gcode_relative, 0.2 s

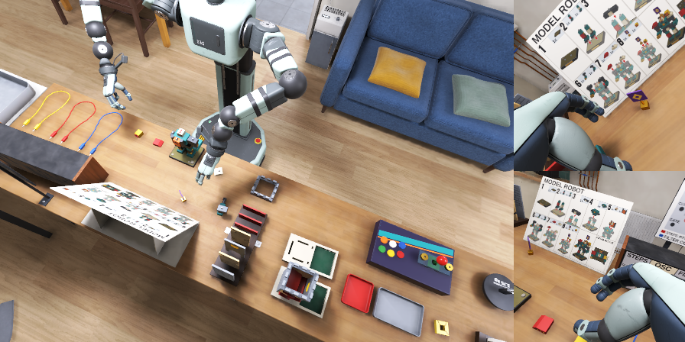R 450 -217 204, -1 58 -82, 100 0 -1, 36, tips 13 15 105, 19 64 105, 5 63 106, -8 34 55. L 575 199 153, 0 -14 -99, -100 -2 1, 64, tips 12 -2 105, 20 -78 106, 6 -78 105, -8 -34 55. Base. Camera 964 521 1154, -43 -13 -89, -40 91 6

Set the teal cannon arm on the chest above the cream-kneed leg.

T1 G91 G1 X0.0 Y0.0 Z0.0 A0.0 B0.0 C0.0 S36.2
T2 G91 G1 X23.0 Y37.9 Z-13.7 A1.9 B0.2 C-0.8 S63.9
